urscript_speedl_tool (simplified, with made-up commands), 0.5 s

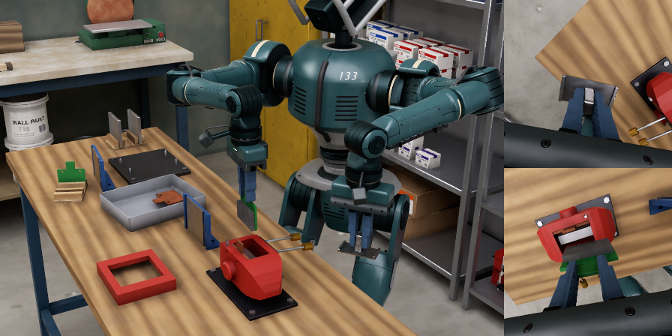R -14 637 1373, 2 100 0, -40 0 92, 25. L 206 653 1189, 0 100 0, -90 0 44, 13. Base. Camera 865, 0 39 92, 100 0 0

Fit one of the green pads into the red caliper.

right: speedl(in_tool([-0.020, -0.040, 0.062, -0.01, 0.01, -0.13]), a=5)
right: rq_move(255)
left: speedl(in_tool([0.000, 0.000, 0.000, 0.00, 0.00, 0.00]), a=5)
left: rq_move(255)
set_base([0.000, 0.000, 0.000])
